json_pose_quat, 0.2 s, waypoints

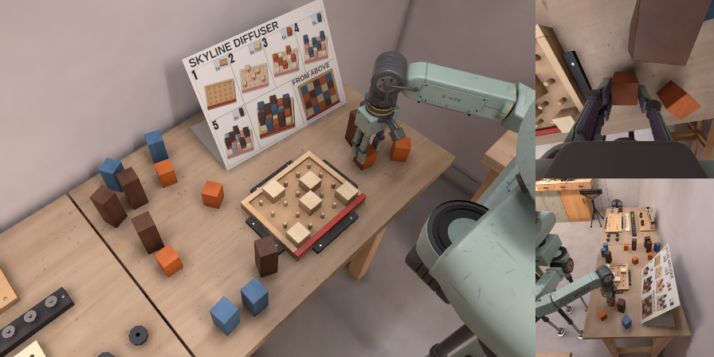R 557 -167 916, 0 0 -100, -15 -99 0, 39. Base. Camera 168 457 1749, 46 -36 -81, -62 -79 0
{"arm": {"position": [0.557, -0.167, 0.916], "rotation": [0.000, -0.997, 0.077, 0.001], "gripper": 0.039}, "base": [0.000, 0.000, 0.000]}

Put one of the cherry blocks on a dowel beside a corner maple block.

{"arm": {"position": [0.556, -0.156, 0.943], "rotation": [0.000, -1.000, 0.027, 0.001], "gripper": 0.030}}
